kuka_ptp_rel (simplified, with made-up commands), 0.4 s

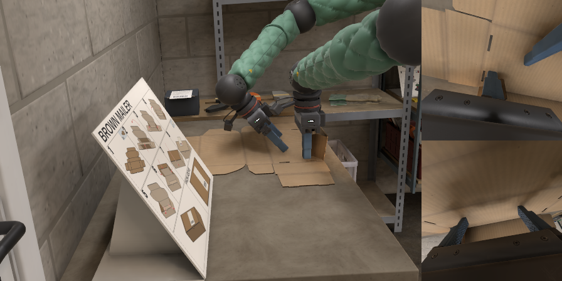R joints 74 29 -98 87 -70 95 -123, 674 -80 18, -65 0 -76, 0 -100 0, 110. L joints 80 33 -108 114 72 -73 85, 619 37 17, 0 0 -100, 0 -100 0, 0. Torso joints 752. Base. Camera 837 1195 463, 3 -95 -32, -100 -1 -6

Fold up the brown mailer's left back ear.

R: PTP_REL {A1 3.33, A2 4.65, A3 -0.57, A4 7.78, A5 -12.51, A6 -8.68, A7 2.93}
L: PTP_REL {A1 1.69, A2 4.60, A3 -0.49, A4 0.98, A5 1.14, A6 0.68, A7 -3.93}
